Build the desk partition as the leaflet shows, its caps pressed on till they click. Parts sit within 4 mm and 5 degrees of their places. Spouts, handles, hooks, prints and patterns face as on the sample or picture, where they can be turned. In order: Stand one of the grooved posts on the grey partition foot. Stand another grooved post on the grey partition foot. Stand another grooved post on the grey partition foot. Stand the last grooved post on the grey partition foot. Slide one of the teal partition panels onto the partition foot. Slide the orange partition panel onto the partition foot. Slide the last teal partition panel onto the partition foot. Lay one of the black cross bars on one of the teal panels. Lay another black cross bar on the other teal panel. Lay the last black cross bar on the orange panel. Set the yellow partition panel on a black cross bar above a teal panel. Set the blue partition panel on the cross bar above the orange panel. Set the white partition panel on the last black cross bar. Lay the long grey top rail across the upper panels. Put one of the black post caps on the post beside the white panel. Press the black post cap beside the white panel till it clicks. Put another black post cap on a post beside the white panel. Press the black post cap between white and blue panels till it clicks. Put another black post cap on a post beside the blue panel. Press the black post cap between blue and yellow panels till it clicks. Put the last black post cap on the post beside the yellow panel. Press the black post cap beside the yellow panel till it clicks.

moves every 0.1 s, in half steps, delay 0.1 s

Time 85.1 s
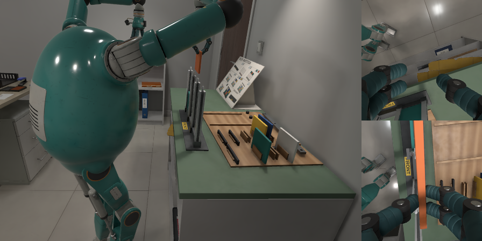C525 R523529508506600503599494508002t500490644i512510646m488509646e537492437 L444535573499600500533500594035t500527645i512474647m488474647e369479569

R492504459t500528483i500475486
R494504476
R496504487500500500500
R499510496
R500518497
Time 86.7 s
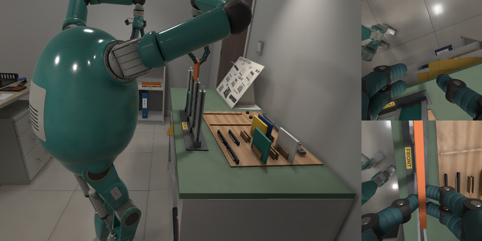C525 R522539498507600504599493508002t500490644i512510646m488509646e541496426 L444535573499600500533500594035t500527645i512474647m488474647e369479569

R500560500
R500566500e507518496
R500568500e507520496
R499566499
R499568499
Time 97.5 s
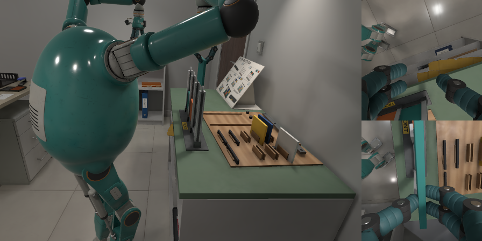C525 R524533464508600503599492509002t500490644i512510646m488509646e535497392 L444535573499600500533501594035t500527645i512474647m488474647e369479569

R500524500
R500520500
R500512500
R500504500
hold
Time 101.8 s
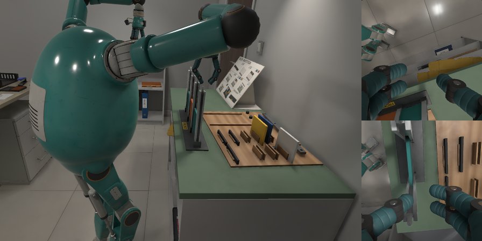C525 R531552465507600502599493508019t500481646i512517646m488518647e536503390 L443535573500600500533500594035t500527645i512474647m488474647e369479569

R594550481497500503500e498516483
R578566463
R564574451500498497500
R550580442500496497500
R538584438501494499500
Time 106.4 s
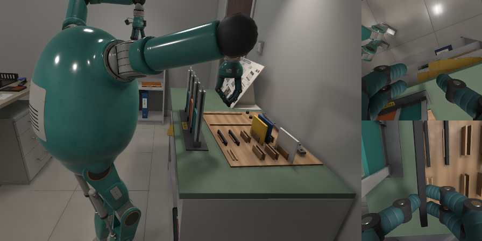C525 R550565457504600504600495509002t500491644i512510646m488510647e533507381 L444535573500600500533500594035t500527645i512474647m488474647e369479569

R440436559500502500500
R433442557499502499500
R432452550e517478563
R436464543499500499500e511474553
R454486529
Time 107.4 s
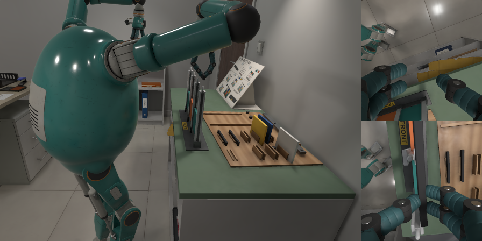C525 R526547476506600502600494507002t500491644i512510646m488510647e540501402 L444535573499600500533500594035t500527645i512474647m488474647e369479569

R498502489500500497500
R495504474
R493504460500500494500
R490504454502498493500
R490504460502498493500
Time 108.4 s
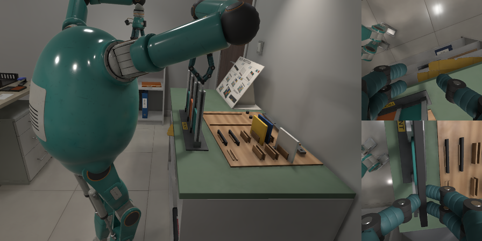C525 R524549464511599503599489508002t500491644i512510646m488510647e535501390 L444535573499600500533501594035t500527645i512474647m488474647e369479569

R499524499
R500526500
R500524500
R500522500
R500514500
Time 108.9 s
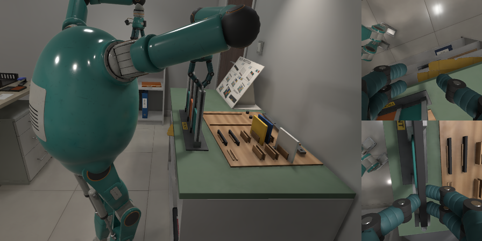C525 R524556464511599503599489508002t500491645i512510646m488510647e536503389 L444535573499600500533500594035t500527645i512474647m488474647e369479569

hold
hold
R500514500
R500530500
R500548500
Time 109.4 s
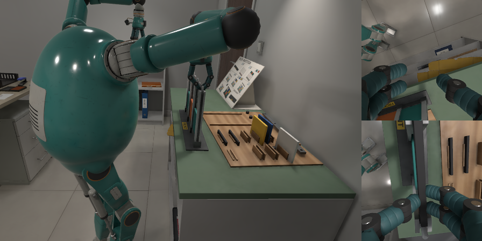C525 R524559464511599503599489508002t500491645i512510646m488510647e536504389 L444535573499600500533500594035t500527645i512474647m488474647e369479569

R500558500
R500562500501500499500
R500562500
R499560501
R499558501
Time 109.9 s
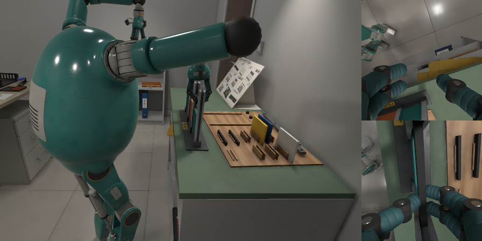C525 R524575464511599504599488508002t500491645i512510646m488510647e538508390 L444535573499600500533500594035t500527645i512474647m488474647e369479569

R500544500
R499530499t500528484i500474485m500472484
R499522499e501500507
R500518500e501498504
Re501504501
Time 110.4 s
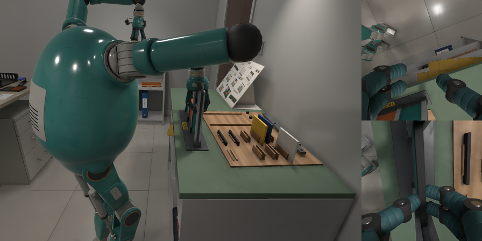C525 R524585464511599504599488508002t500491645i512510646m488510647e540512392 L444535573499600500533500594035t500527645i512474647m488474647e369479569

hold
hold
Rt500522489i500480490m500479489
Rt500508497i500493497m500492497
Rt500499500i500501500m500501500
R500500500t500498500i500502500m500502500
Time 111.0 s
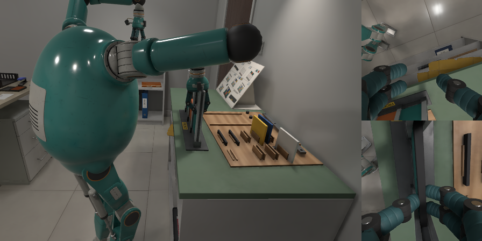C525 R524585464512599504599488508003t500490645i512511646m488511647e540512392 L444535573499600500533501594035t500527645i512474647m488474647e369479569

R500484500t500497500i500503500m500503500
R500462500t500496500i500503500m500503500
R500434500t500493500i500505500m500505500
R500412500t500495500
R500398500
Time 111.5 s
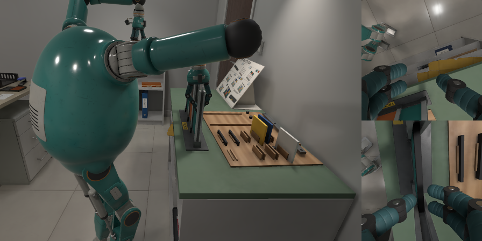C525 R524575464512599504599488508015t500483645i512516646m488516647e539509391 L444535573499600500533500594035t500527645i512474647m488474647e369479569

R504400502t500499500i500501500
R520432506497500503500
R536474513497498506500
R550530516497498506500
R559572516498498504500e511518509
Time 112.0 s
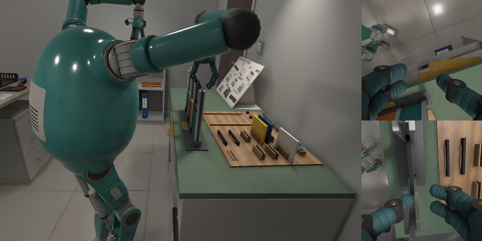C525 R529558466509600503599491509019t500482645i512517646m488518647e537504390 L444535573499600500533500594035t500527645i512474647m488474647e369479569

R562590511499496501500
R563586507500494500500
R565586497503494497500
R563588488503496494500
R556592487502496496500
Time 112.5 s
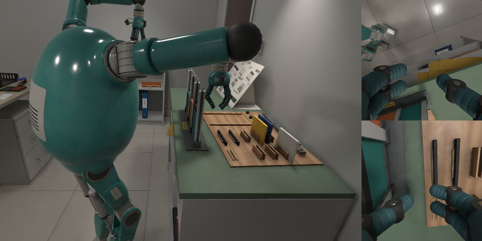C525 R546581468508600503599492513019t500482645i512517646m488518647e540511392 L444535573499600500533500594035t500527645i512474647m488474647e369479569

R547596489500498500500
R536596494500500503500
R525590501498500504500
R515570502
R506546500501500501500e507514513
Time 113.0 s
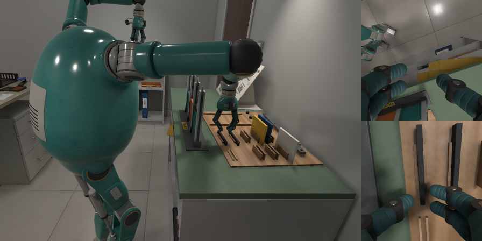C525 R556606466506600502599494514019t500482645i512517646m488518647e543521395 L444535573499600500533500594035t500527645i512474647m488474647e369479569

R500522500
R499506501500500500500
hold
hold
R500512500
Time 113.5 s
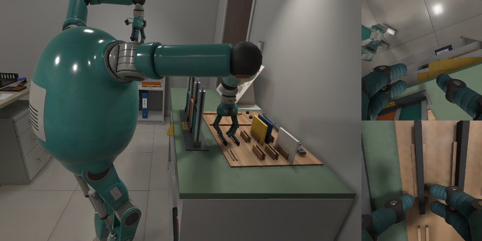C525 R557610466506600502599494514019t500482645i512517646m488518647e544523396 L444535573499600500533500594035t500527645i512474647m488474647e369480569

R500524500
R500528500
R501522501t500504500i500496500m500495499
R500514500t500505500i500495500m500494499
Rt500505500m500494500
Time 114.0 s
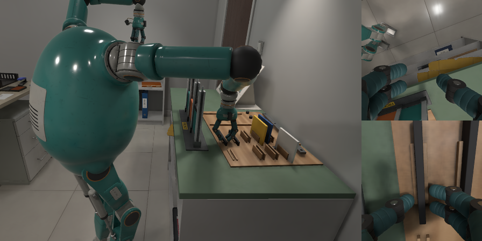C525 R557616466506600502599494514015t500483645i512516647m488516647e544525398 L444535573499600500533500594035t500527645i512474647m488474647e369480569

R500502500t500505500i500495500m500495500
Rt500505500i500495500m500495500
Rt500505500i500495500m500495500
Rt500505497i500496498m500495498
Rt500517491i500487494m500486494
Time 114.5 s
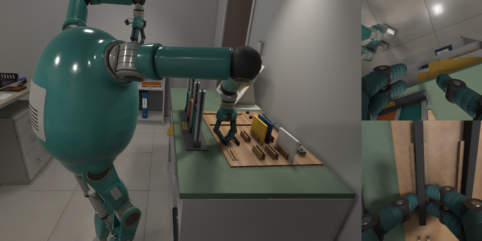C525 R557616466506600502599494514005t500488646i512511647m488511647e545526398 L444535573499600500533500594035t500527645i512474647m488474647e369480569

Rt500528483i500478489m500478488
R500498500t500530481i500476487m500475486
R497484500i500475487m500474486
R499462501
R500436506
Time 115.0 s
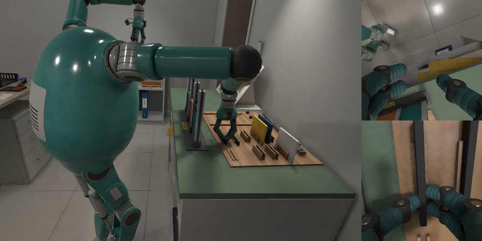C525 R557614466506600502599494514002t500491644i512510646m488510647e544525397 L444535573499600500533500594035t500527645i512474647m488474647e369480569

R497416514
R492414538501502501500
R486420562
R483426576500502500500e512480557
R482428577
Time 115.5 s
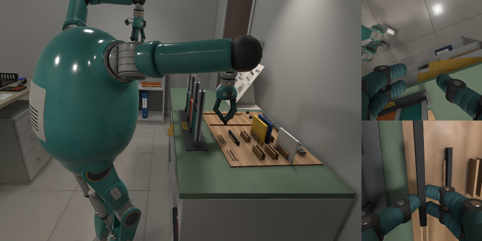C525 R554593476505600503599494513002t500491644i512510646m488510647e544519400 L444535573499600500533500594035t500527645i512474647m488474647e369480569

R482426577500504500500
R482430574500504500500
R482426577
R479428577500502500500
R476430577500504500500
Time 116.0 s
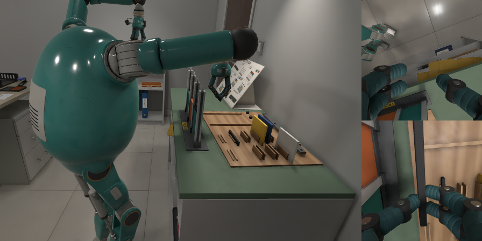C525 R549573497506600503599494511002t500491644i512510646m488510647e546514418 L444535573499600500533500594035t500527645i512474647m488474647e369479569

R470432577e489470576
R466438578500502500500e483468579
R460442581
R454448583
R449454583
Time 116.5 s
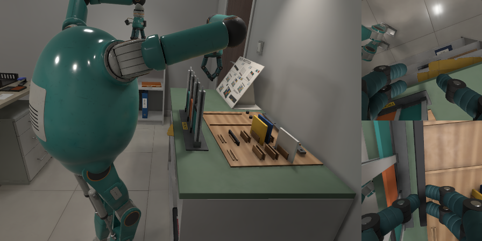C525 R539555518505600502599494509002t500491644i512510646m488510647e543506440 L444535573499600500533500594035t500527645i512474647m488474647e369479569

R445462581
R442466581
R445474576e453482576
R451484565501502499500
R469500543
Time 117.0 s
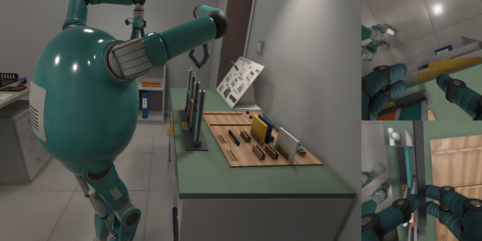C525 R525546539505600502599494508002t500491644i512510646m488510647e532502462 L444536573499600500533500594035t500527645i512474647m488474647e369479569

R484510523501500499500
R494510508
R499504501
hold
hold
R496502481500500497500t500528482i500475486m500474485
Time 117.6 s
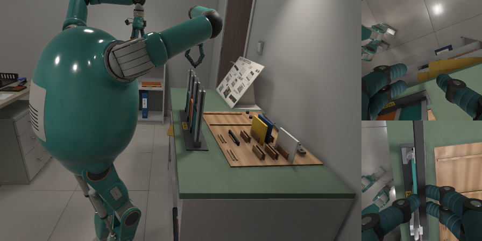C525 R521548543506600503599494508002t500491644i512510646m488510647e528502468 L444535573499600500533500594035t500527645i512474647m488474647e369479569

R493504463499500496500
R490504452499500493500
R490504452499500493500
R493502466
R496504481
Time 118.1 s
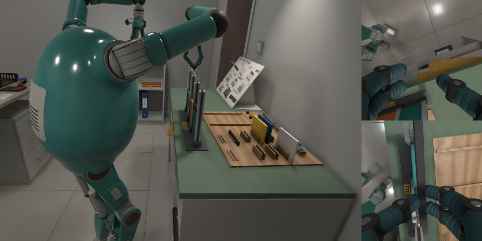C525 R519549534511599502599489508002t500491644i512510646m488510646e532501461 L444535573499600500533500594035t500527645i512474647m488474647e369479569

R497512494
R499520499
R500524500
R500526500
R500524500
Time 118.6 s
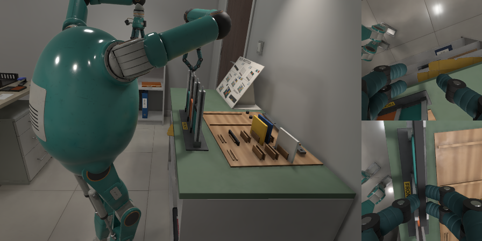C525 R519552532511599502599489508002t500491644i512510646m488510646e534502459 L444535573499600500533501594035t500527645i512474647m488474647e369479569

R500522500
R500514500
hold
hold
hold
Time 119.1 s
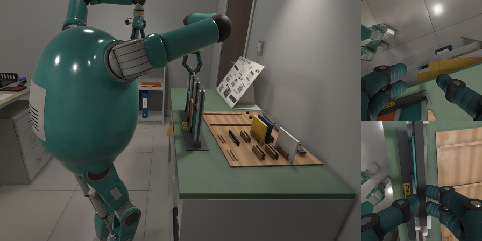C525 R519557532511599502599489508002t500491644i512510646m488510646e535504459 L444535573499600500533500594035t500527645i512474647m488474647e369479569

R500514500e500500500
R500532500e501508501
R500548500
R500558500
R501562499t500528483
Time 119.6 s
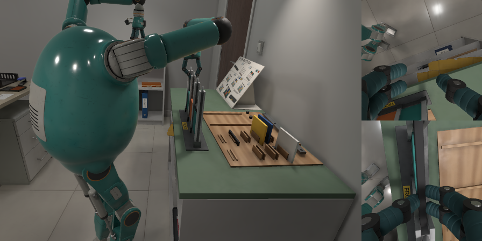C525 R519564532511599502599489508002t500491644i512510646m488510646e535506459 L444535573499600500533500594035t500527645i512474647m488474647e369479569

R500562500
R500560500
R499558499
R500546500
R500532500
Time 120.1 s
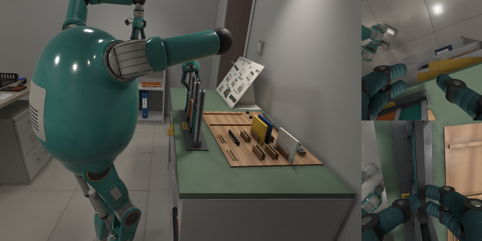C525 R519581532511599502599489508002t500491644i512510646m488510646e537515460 L444535573499600500533500594035t500527645i512474647m488474647e369479569

R500522500
R500516500e500500503
R500510500
hold
hold
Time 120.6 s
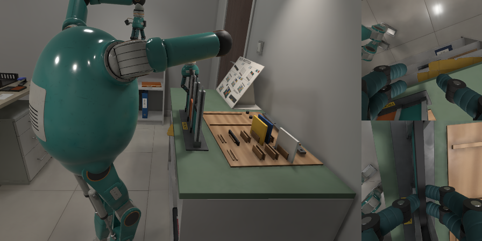C525 R519585532511599502599489508003t500490645i512510646m488510646e537517461 L444536573499600500533501594035t500527645i512474647m488474647e369479569

hold
R501504499t500515493i500487494m500486494
Rt500501500i500499500m500499500
Rt500499500i500501500m500501500
R501500499499500499500t500497500i500502500m500502500
R500484500t500497499i500503499m500503499
R500462500t500495500i500505500m500506500
R500436500t500495500
R500416500t500496501
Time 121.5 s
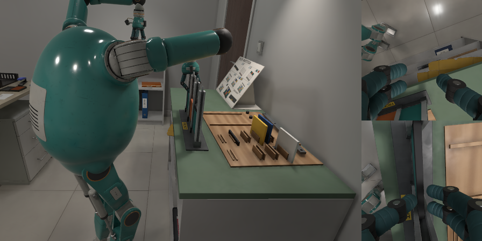C525 R519580532512599502599488508013t500485645i512515646m488515646e537515460 L444535573499600500533500594035t500527645i512474647m488474647e369479569

R500402500i500502500
R501396499
R510400493e488450490
R525408485499498501500e492454480
R551444467
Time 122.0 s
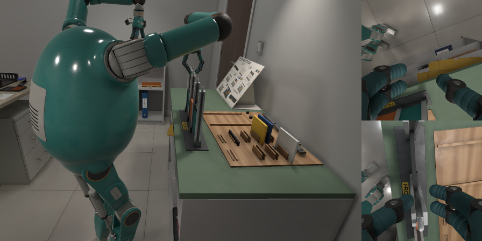C525 R520553531512599502599488508018t500482645i512517646m488518647e535503458 L444535573499600500533500594035t500527645i512474647m488474647e369479569

R571482447499498501500
R577516436496498501500
R572534433497498500500
R562550432499498501500
R554558431e524524423
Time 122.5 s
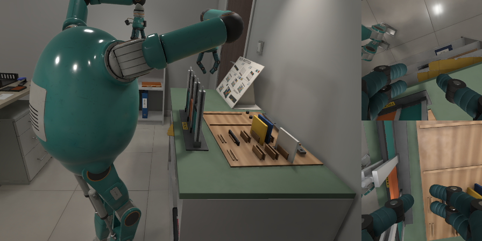C525 R539553516511599500599489510018t500482645i512517646m488518647e541503444 L444535573499600500533501594035t500527645i512474647m488474647e369479569

R549564432500498500500
R548568434500498500500
R543572435500498503500
R543572435500498503500
R539572436
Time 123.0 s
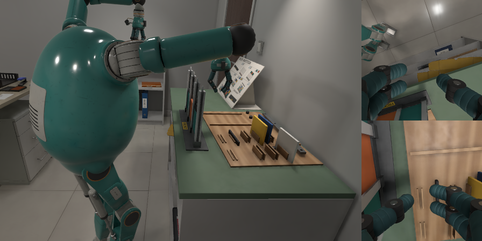C525 R552571498509600501599491512018t500482645i512517646m488518647e546511424 L444535573499600500533501594035t500527645i512474647m488474647e369479569

R539576436501498501500
R539576436
R539574436e496518449
R539574436500500503500e495516456
R538574438501498504500
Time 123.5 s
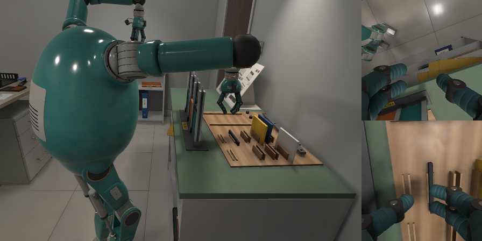C525 R562591481508600501599492513018t500482645i512517646m488518647e546518409 L444535573499600500533500594035t500527645i512474647m488474647e369479569

R539568442
R533566447501500501500
R521552467
R510538485
R503520497
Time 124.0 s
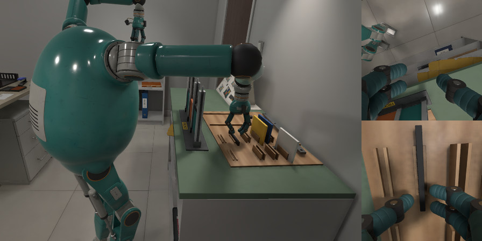C525 R571608469506600503599494514018t500482645i512517646m488518647e545524400 L444535573499600500533500594035t500527645i512474647m488474647e369479569

hold
hold
hold
R500512500
R500524500
R500530500
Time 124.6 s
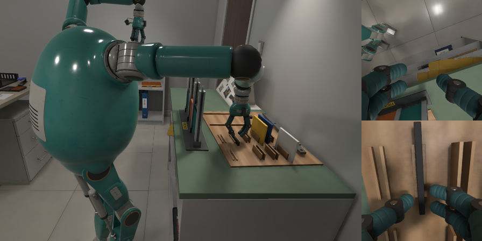C525 R571611468506600503599494514018t500482645i512517646m488518647e545525400 L444535573499600500533500594035t500527645i512474647m488474647e369479569

R500526500t500504500i500496500m500495500
R499516501t500505500
R500506500t500505500i500496500m500494500
R500502500t500505500i500496500m500494500
Rt500505500i500496500m500494500
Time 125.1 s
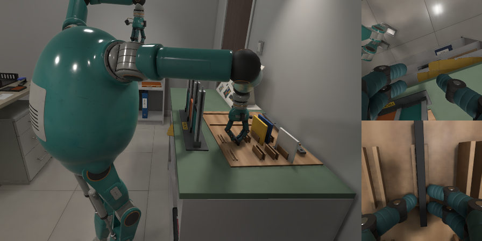C525 R571616469506600502599494514010t500486645i512514646m488513647e546528402 L444535573499600500533500594035t500527645i512474647m488474647e369479569

Rt500505500i500496500m500494499
Rt500501500i500499500m500498499
Rt500512494i500491496m500489495
Rt500524486i500482491m500480490
R500498500t500532479i500476487m500473485
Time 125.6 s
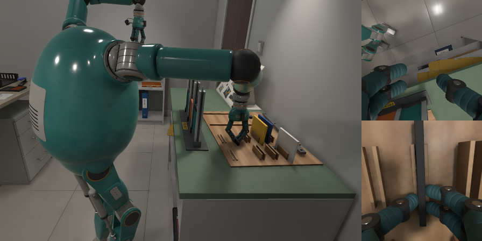C525 R571616469506600502599494514005t500489646i512511647m488511647e546528402 L444535573499600500533500594035t500527645i512474647m488474647e369479569

R499482499t500530480m500473485
R499460501t500529481i500476487m500472485
R497432506
R490414512t500528482e495460494
R475410529499502501500e497460508
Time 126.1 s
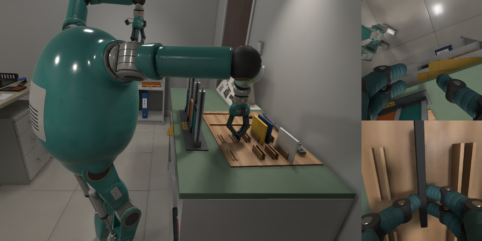C525 R570608469506600503599494514002t500491644i512511646m488510647e545524400 L444535573499600500533500594035t500527645i512474647m488474647e369479569

R460416548
R454418559499504501500
R452422560
R455420558501504501500
R457416556503504503500
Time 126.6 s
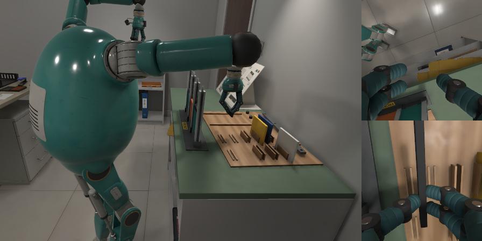C525 R560585481506600502599494512002t500491644i512511646m488510647e545516406 L444536573499600500533501594035t500527645i512474647m488474647e369479569

R454416553503504503500
R450420552501504501500e497466547
R443424553e495464551
R434428553e494466555
R427436551e492470556
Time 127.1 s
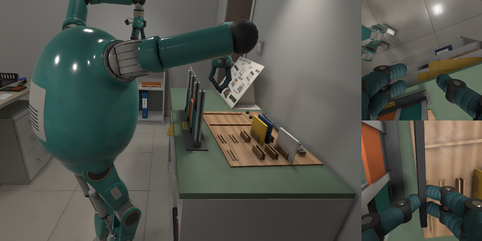C525 R547563495504600503600495508002t500491644i512511646m488510647e545508418 L444535573499600500533500594035t500527645i512474647m488474647e369479569

R426438550499500499500e488468560
R428446545e485470560
R436458540499500499500e484474553
R455482528
R474502516
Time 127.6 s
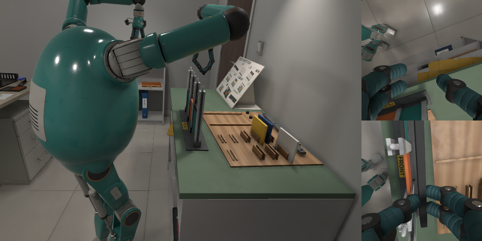C525 R527548508505600502600494508002t500491644i512511646m488510647e541500434 L444535573499600500533500594035t500527645i512474647m488474647e369479569

hold
R499502501
R500500500
hold
R499502499
R495502483499500496500
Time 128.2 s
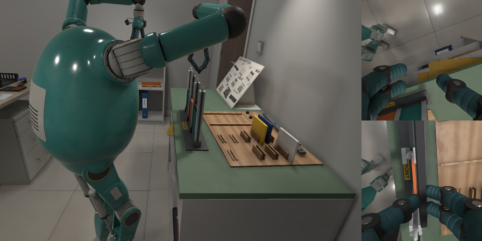C525 R524548510505600502600494508002t500491644i512511646m488510647e541500437 L444535573499600500533500594035t500527645i512474647m488474647e369479569

R490502463499500493500
R486502453499498493500
R488504451499500493500
R491504467
R495504483
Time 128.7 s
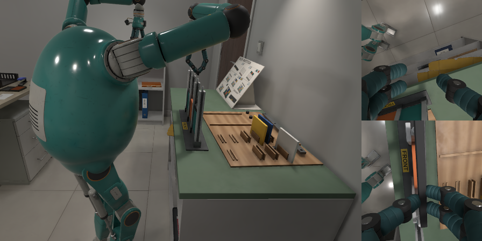C525 R522549500511599501599489509002t500491644i512511646m488510647e541499430 L444535573499600500533500594035t500527645i512474647m488474647e369479569

R497512494
R499520499
R500524500
R500524500
R500524500
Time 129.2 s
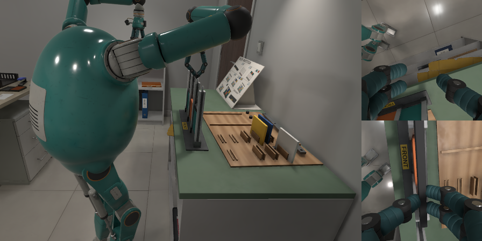C525 R521552498511599501599489508002t500491644i512511646m488510647e542500428 L444535573499600500533501594035t500527645i512474647m488474647e369479569

R500524500
R500514500
hold
hold
R500514500
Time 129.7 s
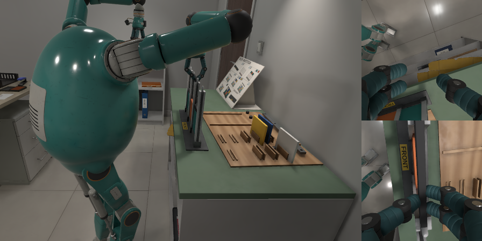C525 R521557498511599501599489508002t500491644i512511646m488510647e543502428 L444535573499600500533500594035t500527645i512474647m488474647e369479569

R500532500
R500548500
R500558500e506518503
R500564500
R499562499
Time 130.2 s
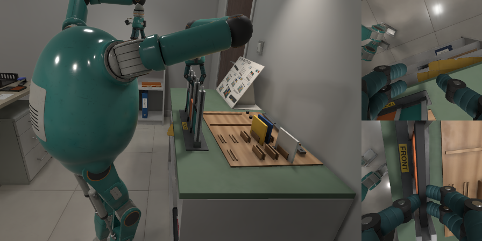C525 R521566498511599501599489508002t500491644i512511646m488510647e544506429 L444535573499600500533500594035t500527645i512474647m488474647e369479569

R499560499t500527483i500475486
R500558500
R500546500
R499532499
R499522499
